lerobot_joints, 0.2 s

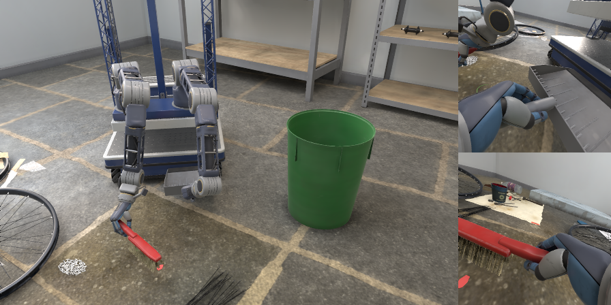R joints -16 79 -12 95 26 -39 54, 790 -112 123, 44 28 -85, 61 -79 6, 0, tips 13 34 102, 18 45 104, 4 39 102, -9 37 100. L joints 12 85 9 61 11 81 -83, 607 142 168, -78 20 -59, 6 97 25, 11, tips 13 -28 104, 17 -57 105, 3 -46 105, -10 -47 102. Torso joints 7. Camera 1801 205 1026, -86 7 -50, 9 100 -2
{"right_j1.pos": -16.4, "right_j2.pos": 79.4, "right_j3.pos": -12.4, "right_j4.pos": 94.9, "right_j5.pos": 25.9, "right_j6.pos": -38.9, "right_j7.pos": 53.7, "right_grip.pos": 0, "right_thumb_x.pos": 13.2, "right_thumb_y.pos": 33.5, "right_thumb_z.pos": 102.3, "right_index_x.pos": 17.9, "right_index_y.pos": 45.1, "right_index_z.pos": 104.2, "right_middle_x.pos": 3.5, "right_middle_y.pos": 39.1, "right_middle_z.pos": 101.9, "right_ring_x.pos": -9.4, "right_ring_y.pos": 36.6, "right_ring_z.pos": 99.7, "left_j1.pos": 12.0, "left_j2.pos": 85.1, "left_j3.pos": 8.9, "left_j4.pos": 61.4, "left_j5.pos": 10.7, "left_j6.pos": 81.2, "left_j7.pos": -82.6, "left_grip.pos": 14, "left_thumb_x.pos": 12.8, "left_thumb_y.pos": -27.7, "left_thumb_z.pos": 104.1, "left_index_x.pos": 17.2, "left_index_y.pos": -56.5, "left_index_z.pos": 104.8, "left_middle_x.pos": 3.4, "left_middle_y.pos": -45.9, "left_middle_z.pos": 105.3, "left_ring_x.pos": -10.3, "left_ring_y.pos": -46.8, "left_ring_z.pos": 102.4, "t1.pos": 7.4}

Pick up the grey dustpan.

{"right_j1.pos": -16.2, "right_j2.pos": 79.4, "right_j3.pos": -12.2, "right_j4.pos": 95.0, "right_j5.pos": 25.6, "right_j6.pos": -39.3, "right_j7.pos": 54.1, "right_grip.pos": 0, "right_thumb_x.pos": 16.8, "right_thumb_y.pos": 53.1, "right_thumb_z.pos": 94.0, "right_index_x.pos": 16.0, "right_index_y.pos": 24.3, "right_index_z.pos": 92.8, "right_middle_x.pos": 3.6, "right_middle_y.pos": 38.2, "right_middle_z.pos": 101.4, "right_ring_x.pos": -9.3, "right_ring_y.pos": 37.1, "right_ring_z.pos": 100.4, "left_j1.pos": 15.6, "left_j2.pos": 83.7, "left_j3.pos": 9.0, "left_j4.pos": 62.5, "left_j5.pos": 14.5, "left_j6.pos": 81.4, "left_j7.pos": -78.6, "left_grip.pos": 0, "left_thumb_x.pos": 15.9, "left_thumb_y.pos": -55.6, "left_thumb_z.pos": 91.0, "left_index_x.pos": 16.7, "left_index_y.pos": -37.7, "left_index_z.pos": 98.0, "left_middle_x.pos": 4.4, "left_middle_y.pos": -36.4, "left_middle_z.pos": 100.4, "left_ring_x.pos": -10.3, "left_ring_y.pos": -46.3, "left_ring_z.pos": 102.3, "t1.pos": 7.6}
